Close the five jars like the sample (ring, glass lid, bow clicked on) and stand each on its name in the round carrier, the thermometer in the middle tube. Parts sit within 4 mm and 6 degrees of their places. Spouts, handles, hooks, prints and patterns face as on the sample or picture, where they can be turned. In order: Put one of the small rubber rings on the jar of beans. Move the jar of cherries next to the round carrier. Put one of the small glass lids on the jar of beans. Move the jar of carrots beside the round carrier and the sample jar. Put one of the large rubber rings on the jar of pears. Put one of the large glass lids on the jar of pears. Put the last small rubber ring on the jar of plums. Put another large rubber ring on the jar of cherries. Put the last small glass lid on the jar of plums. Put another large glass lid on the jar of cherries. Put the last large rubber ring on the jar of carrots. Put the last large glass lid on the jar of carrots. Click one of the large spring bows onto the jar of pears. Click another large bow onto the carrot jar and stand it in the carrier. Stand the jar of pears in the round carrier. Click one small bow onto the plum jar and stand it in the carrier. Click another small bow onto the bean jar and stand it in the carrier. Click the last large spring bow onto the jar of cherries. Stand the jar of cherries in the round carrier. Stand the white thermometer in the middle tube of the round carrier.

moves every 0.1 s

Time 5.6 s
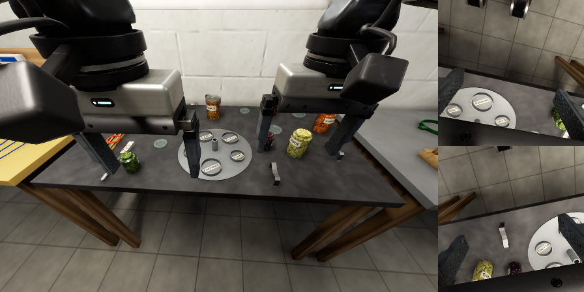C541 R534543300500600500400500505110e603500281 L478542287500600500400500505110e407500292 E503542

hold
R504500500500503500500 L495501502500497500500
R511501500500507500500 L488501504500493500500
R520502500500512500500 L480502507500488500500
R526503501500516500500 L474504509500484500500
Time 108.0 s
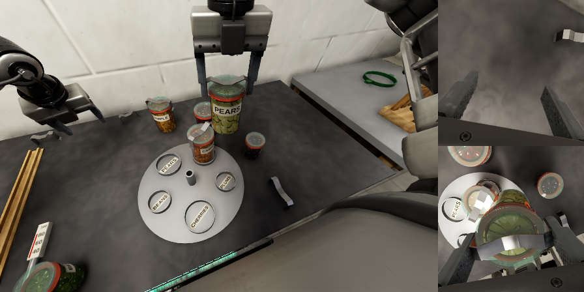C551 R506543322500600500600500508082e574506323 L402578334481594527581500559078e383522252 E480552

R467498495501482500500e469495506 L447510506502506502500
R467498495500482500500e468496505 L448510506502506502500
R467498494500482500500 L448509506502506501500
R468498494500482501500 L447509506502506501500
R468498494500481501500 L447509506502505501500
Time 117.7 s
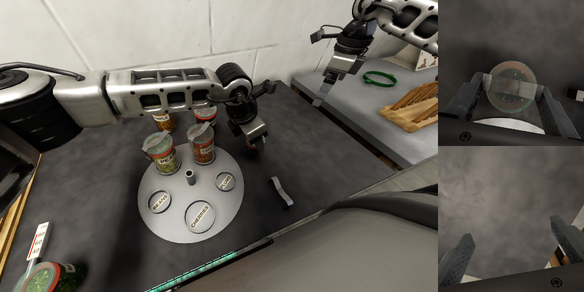C551 R581568355500600500558500581094e616525294 L529586326538591515536500407063e441530291 E480552

L498487499
L499488499
hold
L500498500
hold
L499498500
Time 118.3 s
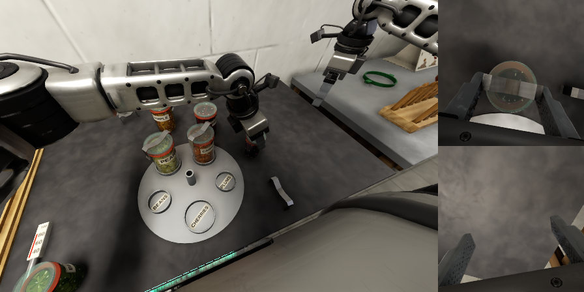C551 R581568355500600500558500581094e616525294 L529583326538591514536500407063e441528291 E480552

L497496496501504500500
L493493492501509500500
L489491488500514500500
L487491485499517499500
L487492483500519499500
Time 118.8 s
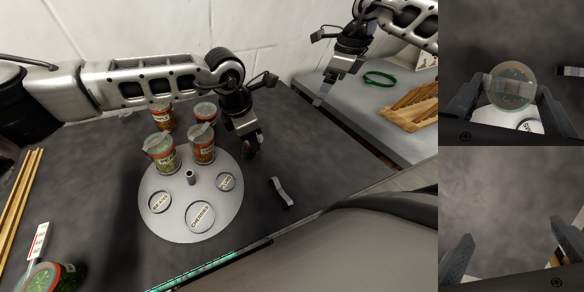C551 R581568355500600500558500581094e616525294 L524579321540591507518500402063e435527290 E480552

L486493483500519500500
L486494483500519500500
L486497483500519500500
L486498483500519499500
L485499483499519499500
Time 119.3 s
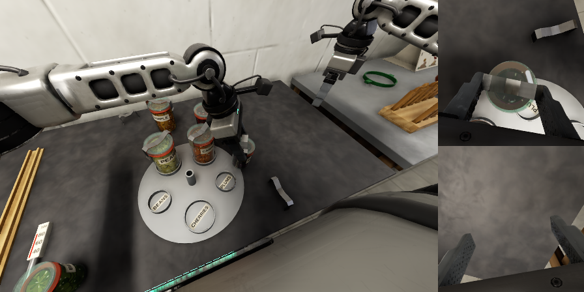C551 R581568355500600500558500581094e616525294 L518577313541591495485501401063e428529288 E480552

L485499484499519500500
L485499483500519500500
L485500483500518500500
L486501484500517500500
L489501488499515500500
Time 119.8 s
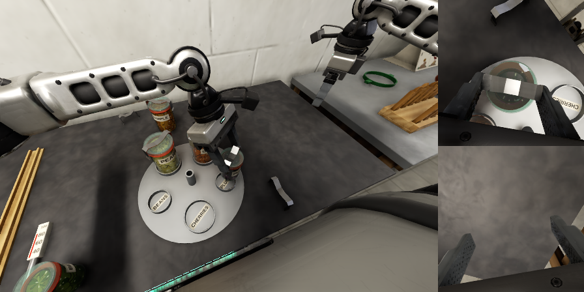C551 R581568355500600500558500581094e616525294 L509577303536591479450500414063e423531286 E480552

L492501491499511500500
L495501495500505500500
hold
hold
hold
hold
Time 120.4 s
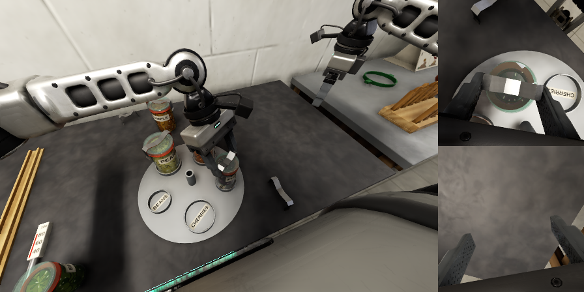C551 R581568355500600500558500581094e616525294 L506578300534591475441500419063e421532286 E480552

L501505501
L501511502
L500512501499500499500
L500511500
L500510500
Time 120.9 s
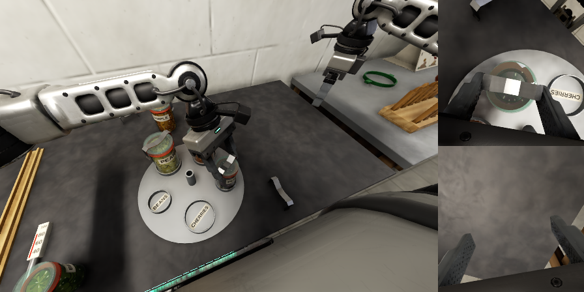C551 R581568355500600500558500581094e616525294 L507583301535590475441500419063e422535286 E480552

L500508500
L500504500
hold
hold
L500500500500500500512
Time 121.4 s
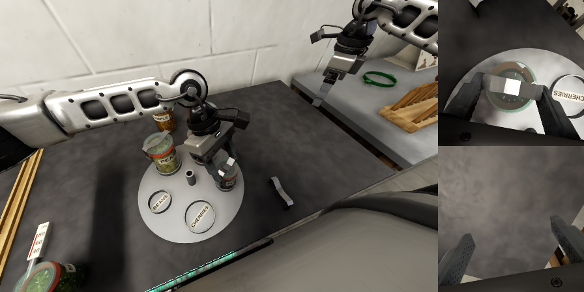C551 R581568355500600500558500581094e616525294 L507585301535590475441500419063e422537285 E480552

hold
hold
hold
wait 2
L499487500
L498473502500498500500e498483501
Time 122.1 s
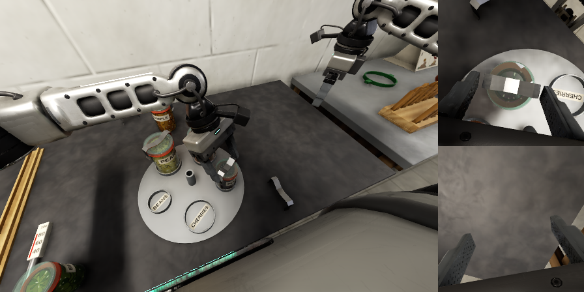C551 R581568355500600500558500581094e616525294 L507583301535590475441500419075e422536286 E480552

L493464506500493500500e493477499
L488462510500488500500
L483470514500484500500
L481481516500482500503
L480490517500481500500
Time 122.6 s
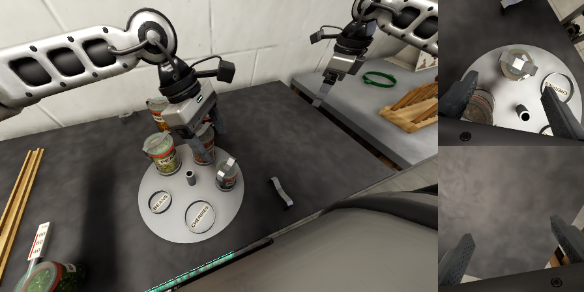C551 R581568355500600500558500581094e616525294 L499567308540590485465500406078e414526283 E480552

L480496517500481501500
L480499517500481501500
L479500517500481500500
L479500517500481500500
L479500516500482500500
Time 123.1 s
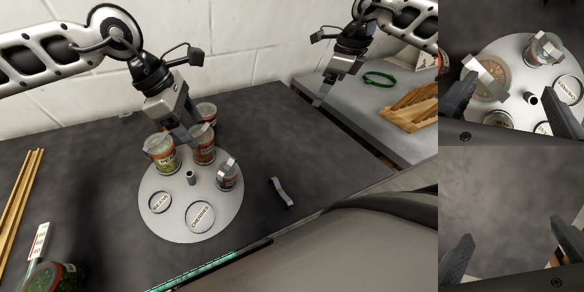C551 R581568355500600500558500581094e616525294 L487566317542591500500500400078e405524277 E480552

L479500516500482500500
L479500517500481500500
L479500517500481501500
L479500517500481501500
L479500516500481500500
